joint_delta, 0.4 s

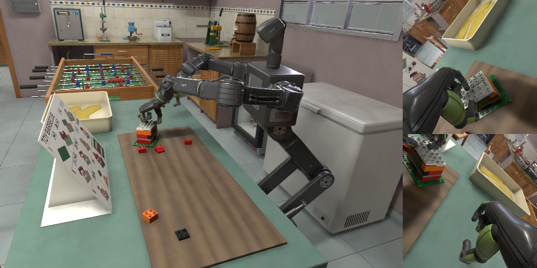R joints 95 52 -90 119 61 -75 65, 488 -174 88, 0 -1 -100, 99 10 0, 27, tips 16 18 106, 17 76 108, 6 43 74, -10 40 66, -21 39 60. L joints 103 27 -103 87 77 -55 47, 591 54 91, -1 -1 -100, -94 35 0, 14, tips 18 -27 107, 18 -66 107, 7 -45 63, -10 -42 56, -22 -41 51. Torso joints 345. Base. Camera 606 1222 581, -19 -89 -42, -98 19 4

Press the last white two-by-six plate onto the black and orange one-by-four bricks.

R498500499499498502500500t500499499m500500500r500500500l500500500 L502527493561471497542499t499500499i499499500m500502510r500502508l500502505 T502 B500500500
